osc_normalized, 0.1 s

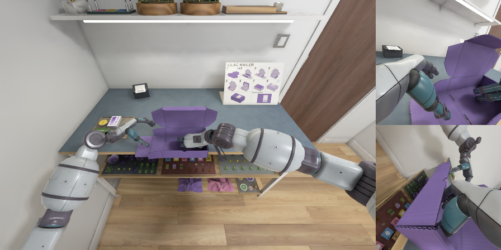R 660 -16 845, 59 9 -80, -6 100 7, 55, tips 22 21 153, 30 96 155, 6 96 155. L 687 214 891, 11 -75 -65, -96 9 -26, 106, tips 21 6 154, 30 -121 155, 6 -121 155. Base. Head 0 45. Camera 192 1 1449, 71 0 -70, 0 -100 0

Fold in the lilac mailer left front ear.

[0.000, 0.000, 0.000, 0.000, 0.000, 0.000, 0.32, 0.000, 0.000, 0.000, 0.000, 0.000, 0.000, 0.000, 0.000, 0.000, -0.034, 0.063, 0.052, 0.106, -0.002, -0.038, -0.85, 0.001, 0.007, 0.000, 0.000, -0.008, 0.000, 0.000, -0.006, 0.000, 0.000, 0.000, 0.000, 0.000, 0.000]
